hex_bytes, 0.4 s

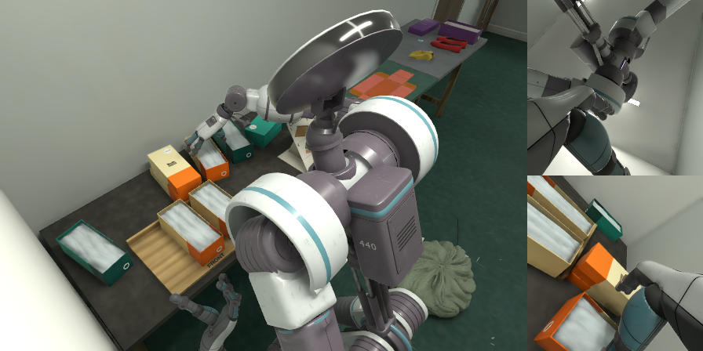R -231 943 1149, -19 95 26, -84 -2 -54, 119, tips 22 -16 151, 30 128 154, 5 133 153. L -151 795 421, -51 -82 27, -85 52 -3, 119, tips 21 14 152, 30 -130 154, 6 -130 154. Base. Camera 1100, 0 70 72, 100 0 0

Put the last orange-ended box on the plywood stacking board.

654737AFA8747E6892000800800800800800800800800800800800800800800800000800800800800800800800800800800800800
